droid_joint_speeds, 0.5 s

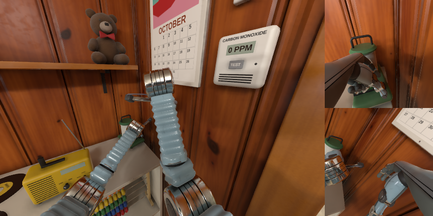R joints 78 -19 1 93 -27 -115 16, 572 84 277, 0 0 -100, 100 0 0, 108, tips 16 23 126, 25 155 127, 7 155 127, -11 156 122, -28 156 103. L joints 53 26 -9 71 -3 -73 82, 762 282 76, 41 -32 -85, -59 -80 1, 23, tips 17 -58 128, 14 -125 130, 6 -71 79, -9 -63 71, -21 -60 62. Torso joints 390. Camera 139 15 491, 93 15 -32, 16 -99 0

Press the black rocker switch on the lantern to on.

[0.00, 0.00, 0.00, -0.01, 0.00, 0.01, 0.00, 0.00, 0.000, 0.000, 0.000, 0.000, 0.000, 0.000, 0.000, 0.000, 0.000, 0.000, 0.000, 0.000, 0.000, 0.000, 0.000, -0.19, 0.11, 0.05, 0.70, 0.09, -0.51, -0.04, 0.83, 0.000, 0.000, 0.000, 0.003, 0.009, -0.002, 0.000, 0.000, 0.000, 0.000, 0.000, 0.000, 0.000, 0.000, 0.000, 0.000]
